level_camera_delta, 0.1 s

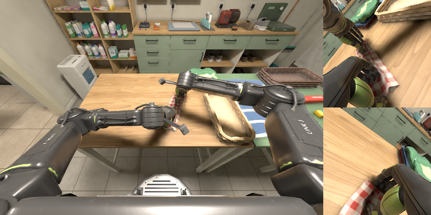R 103 463 479, 0 100 3, 18 -3 98, 42, tips 14 18 124, 21 75 126, 4 76 125, -13 75 121, -28 76 109. L 37 463 284, 2 100 4, -46 5 -88, 43, tips 14 -18 125, 21 -76 125, 4 -76 125, -13 -75 122, -28 -77 110. Base. Head 0 50. Camera 479, 0 77 64, 100 0 0

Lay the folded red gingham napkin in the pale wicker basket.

R499503499498500501491t501505500i500496500m500497499r501495500l500495500 L500503503499500501473t502476494i500511498m500507498r500504500l500504500 B500500500
